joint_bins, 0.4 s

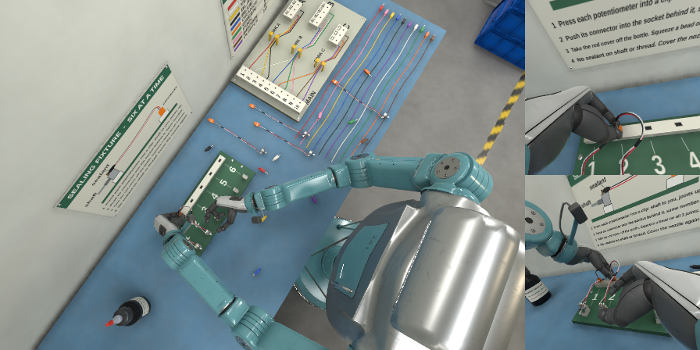R joints 33 5 -51 79 8 -28 87, 534 116 73, 13 85 -51, 99 -14 2, 18, tips 15 24 124, 15 70 125, 6 44 74. L joints 49 12 -28 60 31 -58 41, 655 147 52, -1 -47 -89, -96 -25 14, 0, tips 11 -35 125, 17 -52 126, 7 -44 66. Torso joints 331. Base. Camera 369 89 1139, 10 -17 -98, -87 -49 0

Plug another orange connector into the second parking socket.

128 128 128 128 128 128 128 49 128 128 128 128 128 128 128 128 128 128 128 128 126 128 130 127 0 128 128 128 128 128 128 128 128 128 128 128 128 128
